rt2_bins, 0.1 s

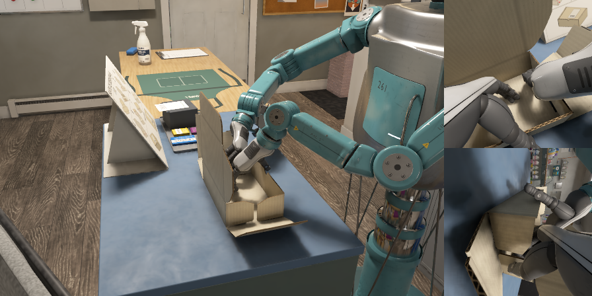R 571 -123 887, 72 3 -69, -1 100 3, 0, tips 15 39 124, 21 51 124, 4 52 126. L 502 -52 885, -24 -35 -90, -94 -16 31, 93, tips 14 11 123, 21 -96 126, 6 -98 125. Base. Camera 809 801 1430, -23 -86 -45, -97 26 0

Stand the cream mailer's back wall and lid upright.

0 128 128 128 128 128 128 255 128 128 128 128 128 128 128 128 128 128 128 128 128 128 128 48 128 127 128 128 128 128 128 128 128 128 128 128
